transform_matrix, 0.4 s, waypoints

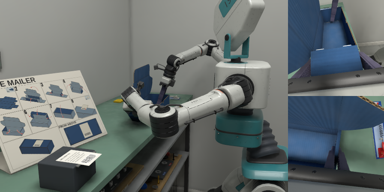R 487 -208 892, 32 0 -95, 6 -100 2, 9. L 473 45 879, 4 -82 -58, -100 -6 0, 120. Base. Camera 20 1237 1249, 35 -91 -20, -93 -36 -1
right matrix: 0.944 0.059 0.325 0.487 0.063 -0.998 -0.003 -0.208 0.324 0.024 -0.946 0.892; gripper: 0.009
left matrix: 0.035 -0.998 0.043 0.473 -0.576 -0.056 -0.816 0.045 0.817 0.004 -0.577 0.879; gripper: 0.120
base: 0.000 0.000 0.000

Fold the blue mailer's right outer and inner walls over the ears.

right matrix: 0.944 0.065 0.324 0.486 0.062 -0.998 0.017 -0.207 0.325 0.004 -0.946 0.888; gripper: 0.005
left matrix: 0.040 -0.998 0.049 0.473 -0.571 -0.063 -0.818 0.044 0.820 0.005 -0.573 0.878; gripper: 0.110
